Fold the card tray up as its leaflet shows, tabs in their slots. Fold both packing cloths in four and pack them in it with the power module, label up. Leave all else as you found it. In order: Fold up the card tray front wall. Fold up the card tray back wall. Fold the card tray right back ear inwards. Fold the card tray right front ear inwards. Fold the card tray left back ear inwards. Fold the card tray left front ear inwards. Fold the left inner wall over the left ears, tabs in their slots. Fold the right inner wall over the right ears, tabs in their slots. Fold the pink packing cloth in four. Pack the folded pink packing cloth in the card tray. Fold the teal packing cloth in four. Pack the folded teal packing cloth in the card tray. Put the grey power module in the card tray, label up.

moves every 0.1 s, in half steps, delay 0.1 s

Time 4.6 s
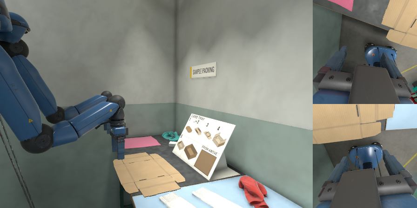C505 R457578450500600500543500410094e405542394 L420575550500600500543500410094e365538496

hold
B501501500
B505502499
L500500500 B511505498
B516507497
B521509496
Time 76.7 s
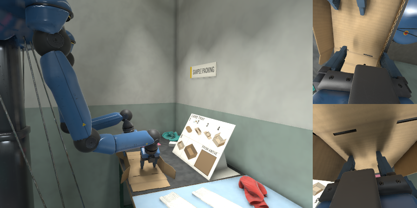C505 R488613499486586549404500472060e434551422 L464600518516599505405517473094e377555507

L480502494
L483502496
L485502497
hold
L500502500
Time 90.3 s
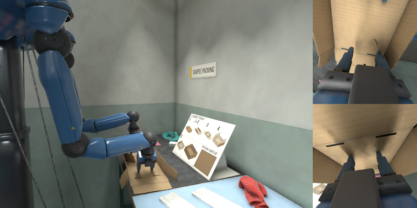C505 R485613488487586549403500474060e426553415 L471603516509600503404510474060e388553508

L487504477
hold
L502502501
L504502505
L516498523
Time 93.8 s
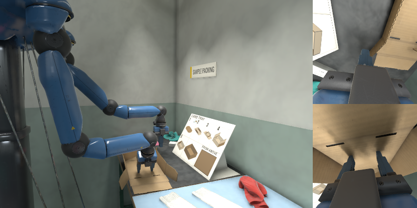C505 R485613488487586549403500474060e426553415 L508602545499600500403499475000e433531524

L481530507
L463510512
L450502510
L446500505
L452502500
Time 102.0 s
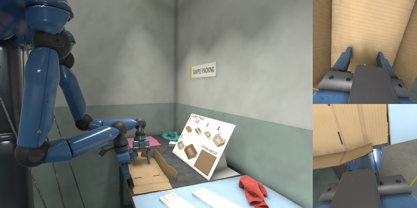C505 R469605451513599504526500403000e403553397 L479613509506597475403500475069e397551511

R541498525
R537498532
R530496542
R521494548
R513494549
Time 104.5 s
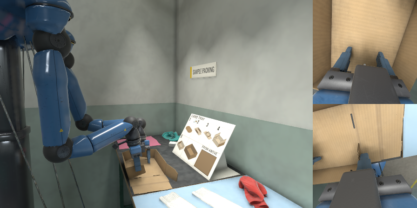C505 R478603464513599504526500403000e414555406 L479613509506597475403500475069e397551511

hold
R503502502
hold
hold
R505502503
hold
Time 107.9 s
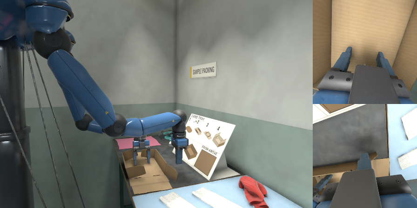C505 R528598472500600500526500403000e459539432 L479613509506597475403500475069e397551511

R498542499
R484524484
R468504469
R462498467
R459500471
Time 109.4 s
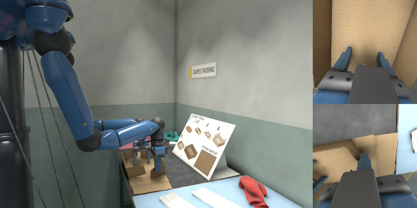C505 R500604469500600500526500403000e436551423 L479613509506597475403500475069e397551511

R491498542
R498498542
R505500544
R509504544
R516504542
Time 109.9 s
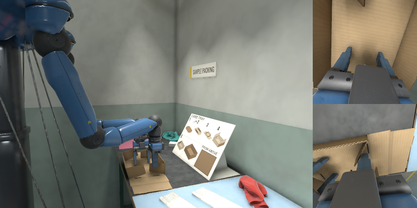C505 R499604481500600500526500403000e440548429 L479613509506597475403500475069e397551511

R521504538
R513504523
R506502509
hold
R501500498
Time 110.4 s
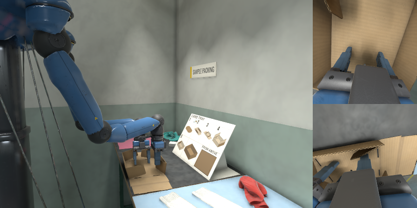C505 R501605487500600500526500403000e443546433 L479613509506597475403500475069e397551511

R492498480
R484498458
R487498448
R497498447
R509500451
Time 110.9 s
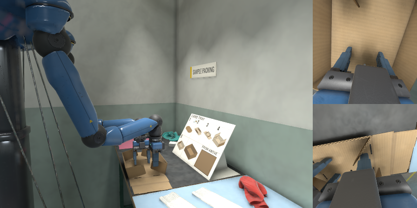C505 R499604479500600500526500403000e438549427 L479613509506597475403500475069e397551511

R515496455500500500500
R519462460508500496500
R522432467516500494500
R513450480
R505484496503500499500
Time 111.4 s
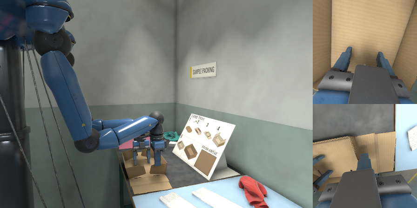C505 R503594466503600508526507404000e435551420 L479613509506597475403500475069e397551511

hold
R503502502
L498518499
R502496501
R503486502e500486500 Le503484499
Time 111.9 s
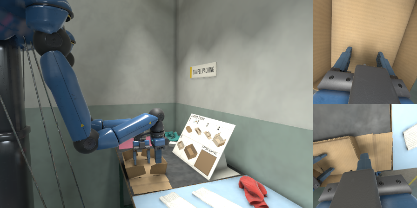C505 R502593466503600508526507404000e435551420 L479613509506597475403500475069e398551511

R503478502e500472500 Le504472501
R503474502e498468499 Le504466501
R502472501e498468499 Le506466502
R503474502e498470499 Le506468502
R504480501e500478500 Le504476501
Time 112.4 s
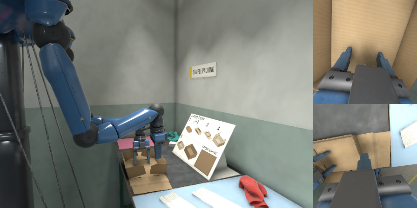C505 R502585466503600508526507404000e435543420 L479613509506597475403500475069e399543511

R504488501e500488500 L497516501
hold
hold
hold
hold
R499506473509498504500
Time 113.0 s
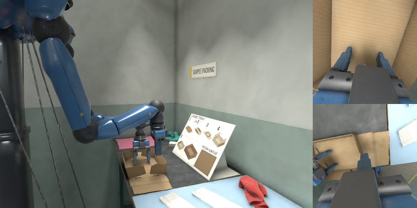C505 R503583466503600508526507404000e435542420 L479613509506597475403500475069e399541511

R497514440518496509500 L497514501
R494518426521496512500 L489514498
R494514429522496510500 L482514495501498503500
R493514431522496510500 L473514494
R489514433521496512500 L469514492499498502500
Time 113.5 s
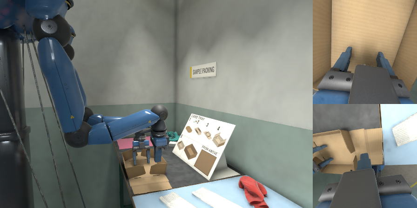C505 R501586451495597524528524407000e430543412 L479613509507597475403500474069e397542511

R474522452522498510500 L471514493499498502500
R461528469524502507500 L473514494499498502500
R453532476526506508500 L471514493499498502500
R453532476527506506500 L469514492499498502500
R453532476527506506500 L469514492499498502500
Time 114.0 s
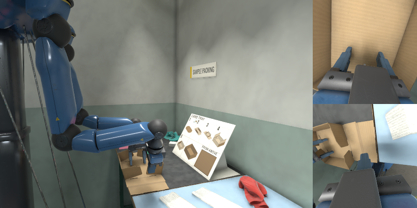C505 R492593438487586549523550417000e418545407 L472613508507597475404500472070e389543509

R453530476526506508500 L471514493499498502500
R453530476526506508500 L471514493501498503500
R453530476527506506500 L474514492501498503500
R454530475527506506500 L480518494499498502500
R454530475526506508500 L488522497
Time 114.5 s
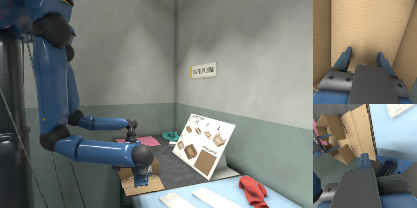C505 R480601432486571569516570430000e411545408 L467613506508597476404500470070e385544509

R456530476526504508500
R459528478524504507500
R476516486514504504500 L489522498
R492504497
hold
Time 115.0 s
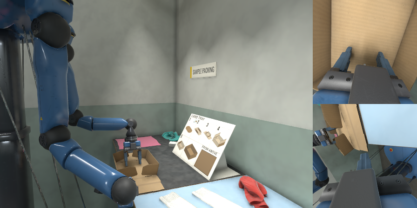C505 R469608425487553584509585448000e411545409 L467613506508597476405500470069e384544508

R502500501500498500500
R502500501
hold
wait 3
R502498501
hold
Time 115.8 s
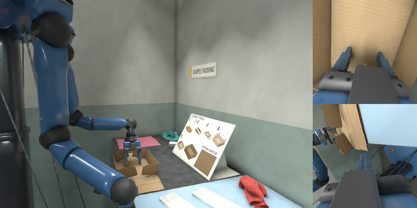C505 R469608426486553584509585448000e412545409 L467613506508597476405500470069e384544508

hold
R500500500
hold
R502510501
R504528505 L491522499
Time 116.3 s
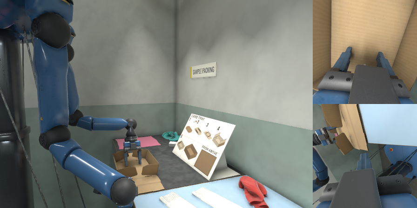C505 R469609425486553584509585448000e412545409 L467613506508597476405500470069e384544508

R504540505499502502500 L494522498
R504544505 L496522499
R501536513 L497522501
R496518524
R492506531
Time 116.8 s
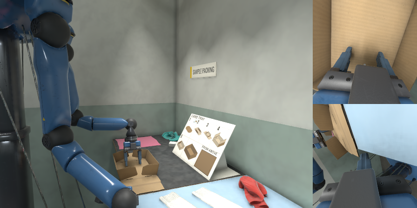C505 R469618428486553584508585448000e415545407 L467613506508597476405500470069e385544509

R492502533
R496502528
hold
R502500504
hold
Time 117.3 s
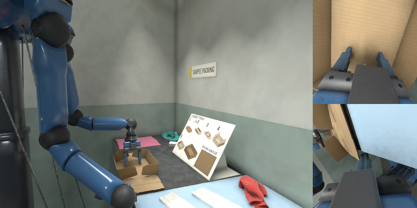C505 R467618433486553584508585447000e412545408 L467613506508597476405500470069e385544509

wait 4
R505502503
hold
hold
R502500501
R502498501
R500484507
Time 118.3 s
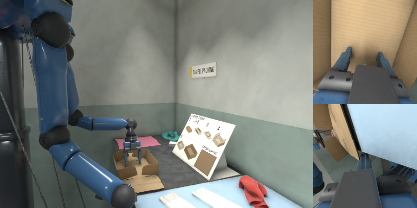C505 R467618434487553584508585447000e412545408 L467613506508597476405500470069e385544509

R499468512
R504460512
R507458512
R511456517
R512454522500498500500
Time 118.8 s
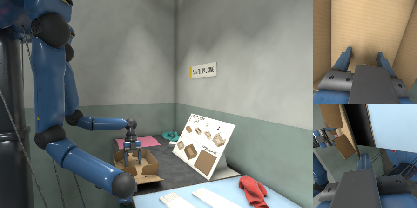C505 R467607436487554583508584447000e406544410 L467613506508597476405500470069e385544509

R514452529500496500500
R517452535502494501500
R516456542502494501500
R515460546502496501500
R517468550502496501500
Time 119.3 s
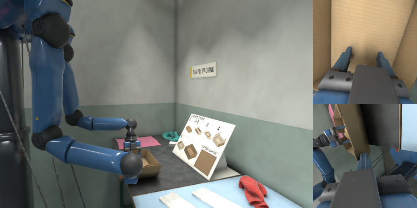C505 R471594446482554583511584448000e405544409 L467613506508597476405500470069e385544509

R520474549501496498500
R515486532
R508496513502500501500
hold
hold
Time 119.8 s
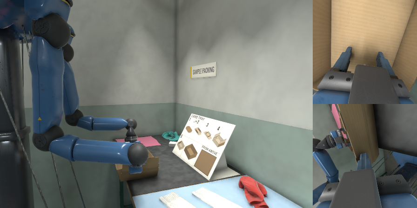C505 R473590453481553582512585448000e406544407 L467613506508597476405500470069e385544509

hold
R507500519500498500515
R511500538500496500530
R513504545499494502500
R514508543499494502540
R516512542500494500540
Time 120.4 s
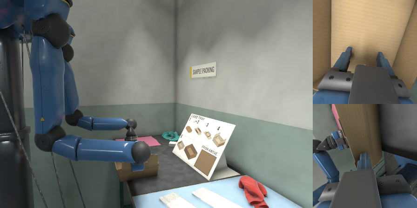C505 R474591459478553582513585449002e409545407 L467613506508597476405500470069e385544509

R518514538500496500540
R518516534
R516516530500500500524
R508518527504500501500
R501520524509500504500
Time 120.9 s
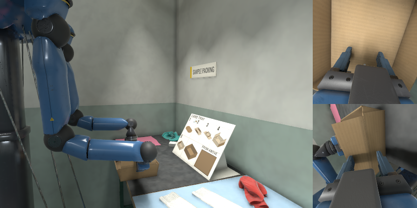C505 R478594469475552581516585450069e417545408 L467613506508597476405500470069e385544509

R502516516506502502500
hold
hold
hold
R500508507485500497496
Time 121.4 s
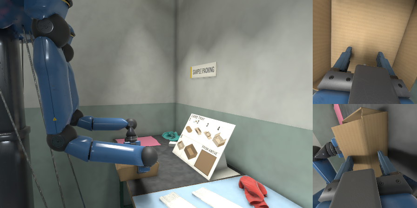C505 R478596471475548584514588454069e418545408 L467613506508597476405500470069e385544509

R498512511473500494493
R498512511468500491500
R499512509466500490489
R500514507464500488500
R501516506463500490495
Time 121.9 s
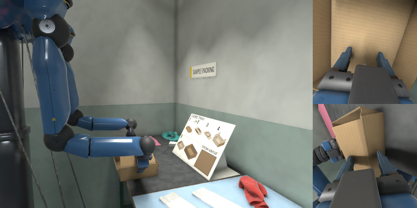C505 R477598473479569569520572434059e415545407 L467613506508597476405500470069e385544509

R501514503463500490500
R502514501466500490495
R502516501466500490500
R501516498463500490494
R502516497463500490500
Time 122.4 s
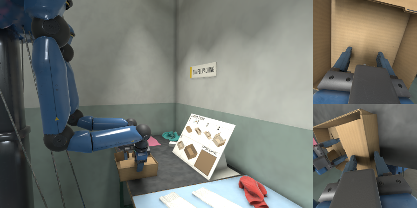C505 R477601473486587547526549416049e416545408 L467613506508597476405500470069e385544509

R502516497463500490493
R502518497462500489500
R503520495463500490496
R502516497469500492500
R502512497476502493496
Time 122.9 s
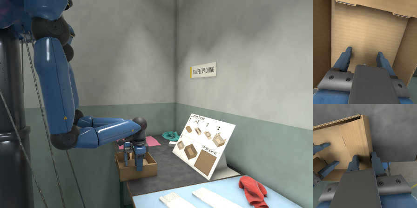C505 R478603472497599513529513405035e421544412 L467613506508597476405500470069e385544509

R503510495479500496500
R503508495482500495500
R502508497488502497500
hold
hold
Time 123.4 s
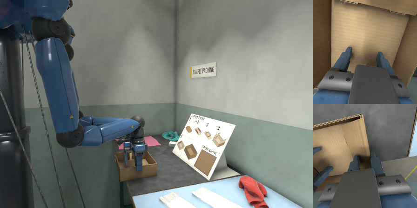C505 R478604472501600499529498404032e422544415 L467613506508597476405500470069e385544509

R503510495501500503493
R504512491503500502500
R505514489
R504512491499500502493
R505508489
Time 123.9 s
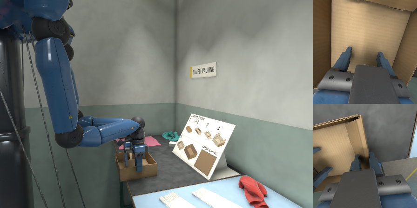C505 R478605471501600501529500404022e422544414 L467613506508597475405500470069e385544509

R504506491497502501493
R504506491
R503506492497502501493
hold
hold
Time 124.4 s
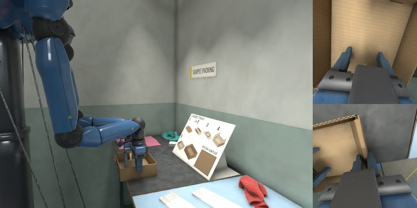C505 R478605470500600501530501404017e422544414 L467613506508597475405500470069e385544509

hold
hold
hold
R504502493497502501490
R504500493
R504500493496502499500
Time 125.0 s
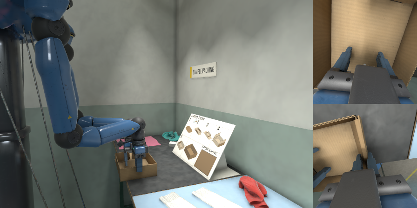C505 R478605470500600502530502405017e421544414 L467613506508597475405500470069e385544509

hold
hold
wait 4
R502500497493502500508
R501500498489502498514
R502502501488502497500
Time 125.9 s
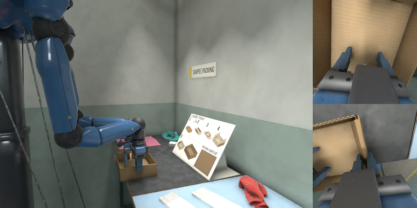C505 R478605470501600501530501405017e422544414 L467613506508597476405500470069e385544509

R501504503487502498514
R501510503487502498500
R502512504488500497506
R503514502488500497500
R503514502489500498500
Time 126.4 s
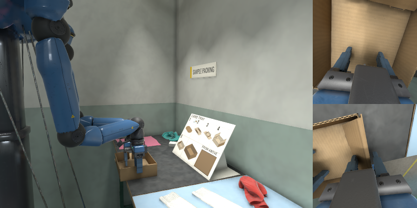C505 R478606471504600491529490405043e424544417 L467613506508597476405500470069e385544509

R502514501493500500500
R504514498497500501491
R505512496
R506506494500500500475
R504502493
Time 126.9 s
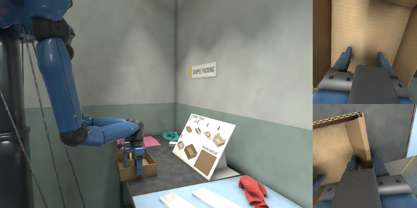C505 R478609470504599487529486405042e424544418 L467613506508597476405500470069e385544509

R504500493502502501472
R506500492503502502500
R504502493502502501490
R502502504496500499493 L504502501
R501502506494500498493
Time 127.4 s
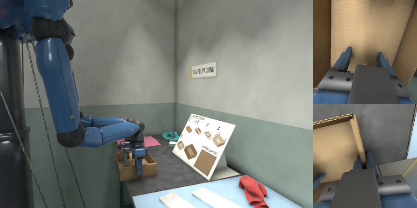C505 R478609469503600493529492405014e423544416 L467613507508597476405500470070e385544509

R502502504494500498493
hold
hold
hold
R501502498
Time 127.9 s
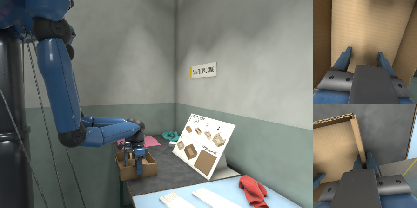C505 R479609470503600492530491405014e423544416 L467613507508597476405500470070e385544509

R501504498492502497500
R502506497488502497500
R502508497486502496500
R502510497484502494500
hold
hold
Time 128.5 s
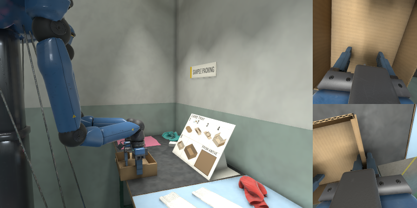C505 R479609470504599488530488405015e424544417 L467613507508597476405500470070e385544509

hold
hold
hold
R501506496496502499505
R499502497502502501510
R499498497503502502507
